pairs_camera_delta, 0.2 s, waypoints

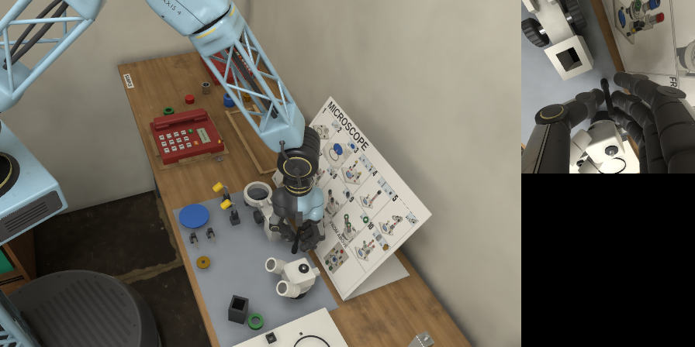R 90 149 1048, 5 69 73, 100 -1 -6, 8, tips 0 -17 176, 30 16 178, 0 14 178, -30 14 178. Base. Camera 933, 5 -69 -72

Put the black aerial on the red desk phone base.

grip=-5 thumb thumb_x=+0 thumb_y=+2 thumb_z=+0 index index_x=+0 index_y=-4 index_z=+0 middle middle_x=+0 middle_y=-2 middle_z=+0 ring ring_x=+0 ring_y=-5 ring_z=+0 | base forward=+0 left=+0 turn_left=+0.0
